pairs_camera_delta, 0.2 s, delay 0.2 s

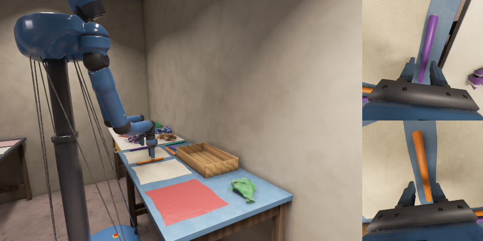R -211 251 1458, 5 98 17, -42 -13 90, 40. L -343 202 1769, 4 99 16, -44 -13 89, 40. Base. Camera 541, -4 -98 -17

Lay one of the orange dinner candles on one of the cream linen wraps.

R: position x=-13 y=+20 z=+7 rotation rx=+0.3 ry=-0.4 rz=+0.2 | L: position x=-4 y=+20 z=+5 rotation rx=+0.4 ry=-0.6 rz=-0.2 grip=+1
